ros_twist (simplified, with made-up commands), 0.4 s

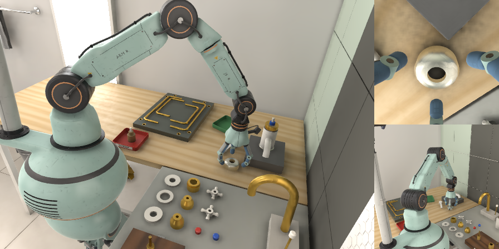R 209 -494 38, 1 1 -100, -98 -18 -1, 77, tips 0 -46 146, 40 23 147, -40 23 147. Base. Camera -609 -526 696, 81 22 -54, 29 -96 4

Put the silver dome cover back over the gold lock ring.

twist: {linear: {x: 0.000, y: 0.002, z: -0.050}, angular: {x: 0.00, y: 0.00, z: 0.00}}
gripper: {position: 0.063}
thumb: {thumb_x: 0.000, thumb_y: 0.018, thumb_z: 0.000}
index: {index_x: -0.012, index_y: -0.009, index_z: 0.000}
middle: {middle_x: 0.014, middle_y: -0.008, middle_z: 0.000}
cmd_vel: {linear: {x: 0.000, y: 0.000}, angular: {z: 0.000}}
